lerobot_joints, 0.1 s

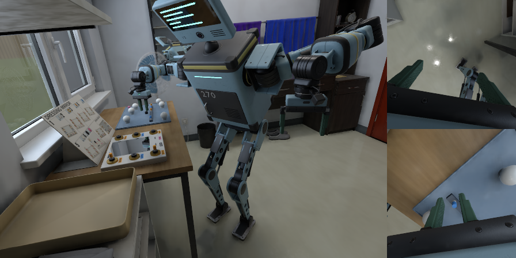R joints 122 115 -94 135 -93 89 -6, 256 -490 112, 0 -1 -100, 45 -90 1, 30. L joints 82 124 -55 141 -76 76 -134, 237 460 172, -1 1 -100, 41 -91 -1, 110. Torso joints 363. Base. Camera 927 646 474, -64 -66 -39, -69 72 -9
{"right_j1.pos": 121.9, "right_j2.pos": 115.1, "right_j3.pos": -94.1, "right_j4.pos": 135.2, "right_j5.pos": -92.8, "right_j6.pos": 88.9, "right_j7.pos": -6.3, "right_grip.pos": 28, "left_j1.pos": 82.3, "left_j2.pos": 124.5, "left_j3.pos": -55.5, "left_j4.pos": 141.2, "left_j5.pos": -75.7, "left_j6.pos": 76.0, "left_j7.pos": -134.4, "left_grip.pos": 100, "t1.pos": 362.6, "forward.pos": 0.0, "left.pos": 0.0, "turn_left.pos": 0.0}

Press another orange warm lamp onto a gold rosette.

{"right_j1.pos": 121.3, "right_j2.pos": 123.4, "right_j3.pos": -92.5, "right_j4.pos": 132.3, "right_j5.pos": -92.5, "right_j6.pos": 89.4, "right_j7.pos": -15.1, "right_grip.pos": 28, "left_j1.pos": 82.6, "left_j2.pos": 124.7, "left_j3.pos": -54.9, "left_j4.pos": 141.2, "left_j5.pos": -75.1, "left_j6.pos": 76.4, "left_j7.pos": -134.6, "left_grip.pos": 100, "t1.pos": 359.6, "forward.pos": 0.0, "left.pos": 0.0, "turn_left.pos": 0.0}
